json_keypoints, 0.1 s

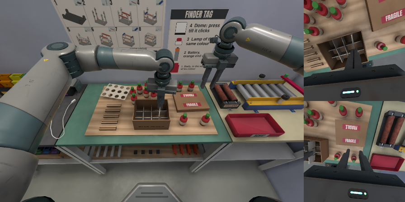R 600 -290 211, 0 0 -100, 0 -100 0, 38. L 529 -46 130, 0 0 -100, -13 -99 0, 1. Base. Head 0 48. Camera 135 -2 609, 67 0 -74, 0 -100 0
{"right": {"points": [600.8, -289.6, 331.5, 600.1, -260.8, 211.5, 600.3, -318.3, 211.4]}, "left": {"points": [529.1, -45.5, 249.9, 527.7, -56.2, 129.9, 530.5, -35.1, 129.9]}, "base": [0.0, 0.0, 0.000], "head": [0.000, 0.833]}

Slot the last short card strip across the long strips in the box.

{"right": {"points": [600.8, -289.7, 331.4, 600.1, -261.0, 211.4, 600.2, -318.5, 211.4]}, "left": {"points": [529.3, -46.6, 224.9, 529.2, -56.8, 104.9, 529.2, -36.4, 104.9]}}
